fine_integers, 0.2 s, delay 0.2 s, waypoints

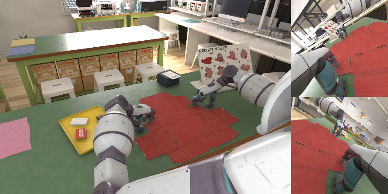R 759 -279 6, 8 21 -98, 33 92 22, 27, tips 24 25 133, 25 92 135, 8 54 93. L 766 93 5, 7 -20 -98, -33 92 -21, 27, tips 24 -26 133, 25 -91 135, 8 -54 93. Base. Camera 54 486 685, 75 -41 -53, -48 -88 -1
75864,-27878,578,5372,30347,3376,2735,2368,2527,13322,2461,9164,13497,839,5439,9335,76612,9331,499,-5244,30484,-3327,2678,2414,-2568,13265,2462,-9141,13514,843,-5430,9333,0,0,0

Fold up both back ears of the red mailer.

75828,-26029,304,5253,30398,3551,2902,2533,2432,13460,2434,9131,13479,840,5440,9374,76682,7605,331,-5094,30547,-3445,2877,2414,-2369,13466,2502,-9146,13502,844,-5431,9372,7,25,1
